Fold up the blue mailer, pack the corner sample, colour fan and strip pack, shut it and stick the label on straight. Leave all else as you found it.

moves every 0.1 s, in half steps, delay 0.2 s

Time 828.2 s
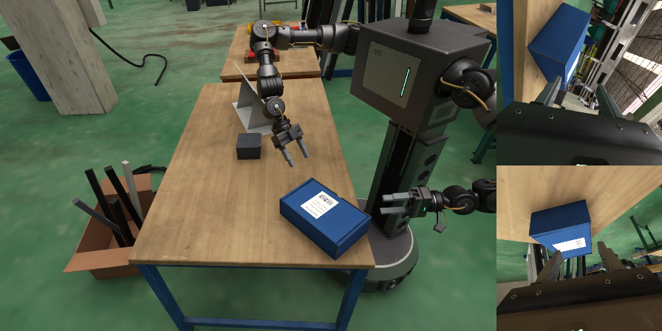C541 R531674448540577450578500563066e504587538 L591684400402515510484402487066e675639345

hold
hold
hold
hold
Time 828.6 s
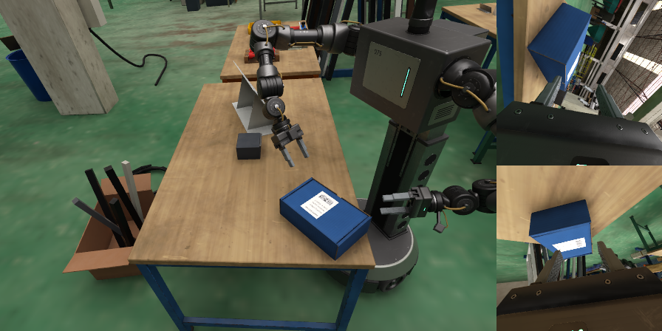C541 R531674448540577450578500563066e504587538 L591684400402515510484402487066e675639345

done
